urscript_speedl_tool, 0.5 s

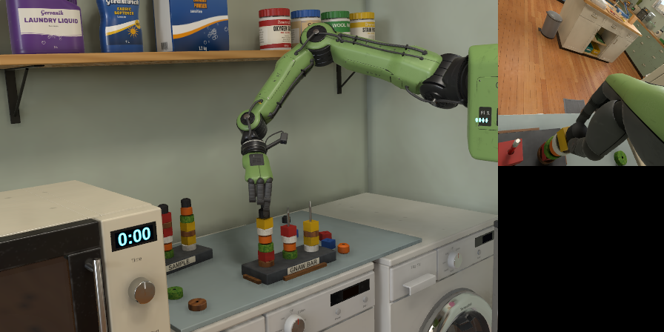R 22 327 1293, 0 100 0, 6 0 -100, 12, tips 15 27 124, 16 64 126, 7 44 70, -10 41 62. Base. Camera 508, -1 17 99, 100 5 0

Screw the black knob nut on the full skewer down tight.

speedl(in_tool([0.000, 0.000, 0.000, 0.00, 0.00, 0.00]), a=5)
rq_move(211)
set_thumb([-0.025, -0.028, 0.004])
set_index([0.017, 0.028, 0.005])
set_middle([0.000, 0.000, 0.000])
set_ring([0.000, 0.000, 0.000])
set_base([0.000, 0.000, 0.000])
